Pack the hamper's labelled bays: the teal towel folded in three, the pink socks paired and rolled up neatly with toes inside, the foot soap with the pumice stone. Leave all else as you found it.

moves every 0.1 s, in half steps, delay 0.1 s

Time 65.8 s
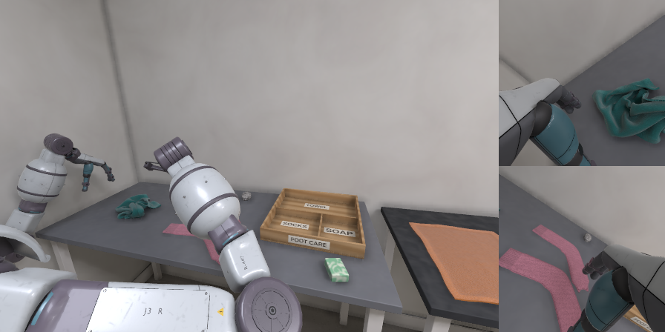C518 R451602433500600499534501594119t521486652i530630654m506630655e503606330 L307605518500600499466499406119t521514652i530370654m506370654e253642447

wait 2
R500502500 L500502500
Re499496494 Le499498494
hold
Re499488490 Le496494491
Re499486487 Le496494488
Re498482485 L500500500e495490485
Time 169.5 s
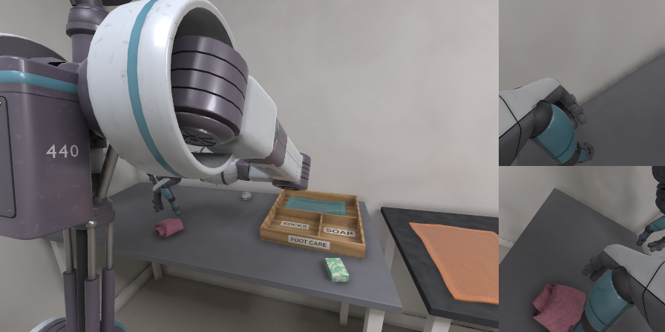C518 R406626472503600499415503553118t521489653i530628654m505628655e535571422 L368613550504599513470514406037t522471653i530413655m506413654e287522437

R502548489
R499558497
R499560502e494520487
R500556500t500505501i500499500m500499500e495516490
R500532500t500508501i500496500m500495500
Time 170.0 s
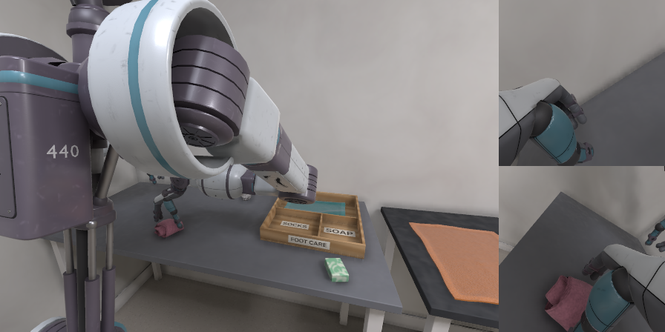C518 R406638471501600500414501551119t521488652i530627654m505628655e535577418 L368613550504599513470514406037t522471653i530413655m506413654e287522437

R497512501t500507501i500496500
Rt500505500i500495500m500495500
Rt500504500i500495500m500495500
Rt500504500i500495500m500495500
R503500499t500504500i500496500m500495500
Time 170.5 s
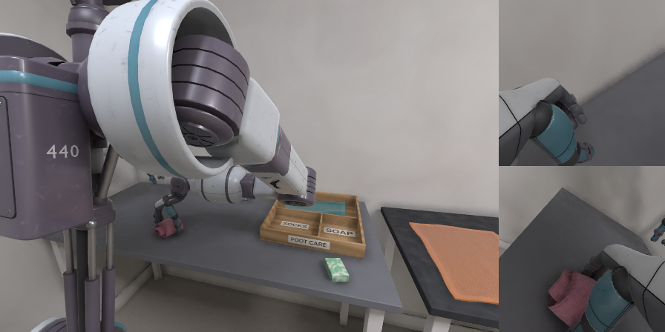C518 R406641471501600500414500551100t522499653i530619655m505620655e534577417 L368613550504599513470514406037t522471653i530413655m506413654e287522437

R503500499t500504500i500495500m500495500
Rt500504500i500495500m500495500
Rt500504500i500495500m500495500
Rt500504500i500495500m500495500
Rt500504500i500495500m500495500
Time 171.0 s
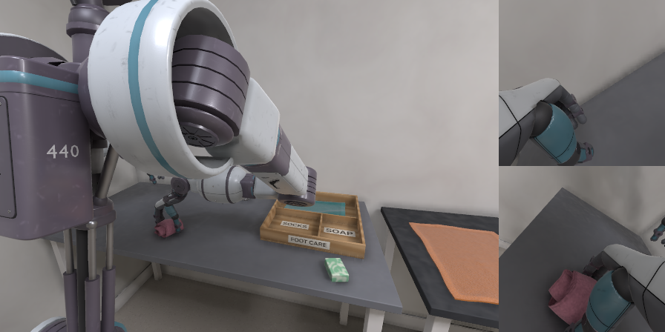C518 R406641471501600500414500551087t522505653i530611655m506613655e535577417 L368613550504599513470514406037t522471653i530413655m506413654e287522437

Rt500504500i500495500m500495500
Rt500504500i500495500m500495500
Rt500504500i500495500m500495500
Rt500504500i500495500m500495500
Rt500504500i500495500m500495500
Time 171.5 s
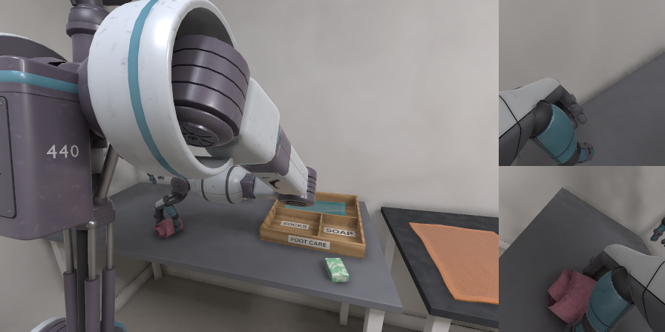C518 R406641471501600500414500551073t522510653i530603655m506605655e535577417 L368613550504599513470514406037t522471653i530413655m506413654e287522437

Rt500504500i500495500m500495500
Rt500504500i500495500m500495500
R501500498t500504500i500495500m500495500
Rt500504500i500495500m500495500
Rt500504500i500495500m500495500
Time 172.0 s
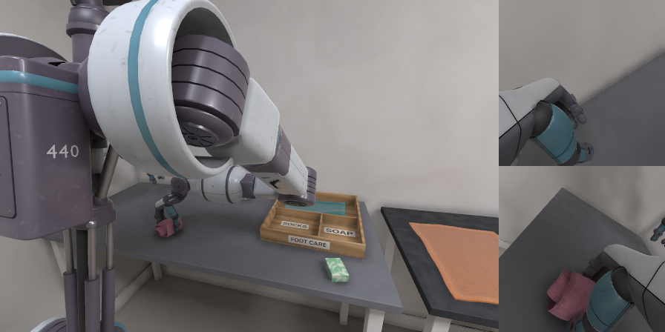C518 R406641471501600500414500551060t521516653i530596655m506597655e535577417 L368613550504599513470514406037t522471653i530413655m506413654e287522437

Rt500504500i500495500m500495500
Rt500504500i500495500m500495500
Rt500505500i500495500m500495500
Rt500505500i500494500m500495500
Rt500505500i500494500m500495500
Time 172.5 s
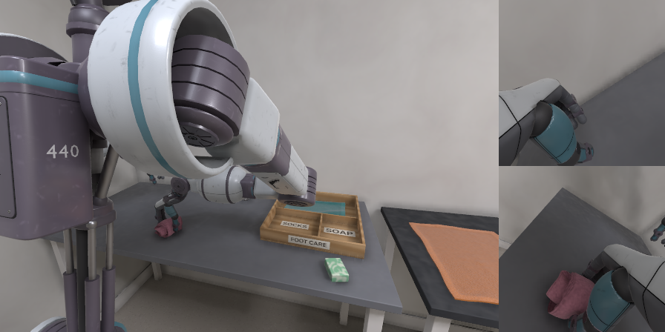C518 R406641471501600500414500551046t521522653i530588655m506588655e535577417 L368613550504599513470514406037t522471653i530413655m506413654e287522437

Rt500505500i500494500m500494500
Rt500505500i500494500m500494500
Rt500506500i500494500m500494500
Rt500506500i500493500m500494500
Rt500507500i500493500m500494500
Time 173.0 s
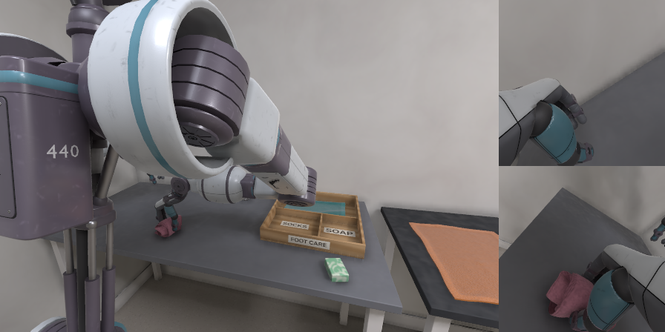C518 R406641471501600500414500551033t521527654i530580655m506581655e535577417 L368613550504599513470514406037t522471653i530413655m506413654e287522437

Rt500507499i500493499m500494499
R498502499t500508499i500492499m500494499
R497502501t500504499i500492499m500494499
Rt500502500m500495500
Ri500498499m500495500
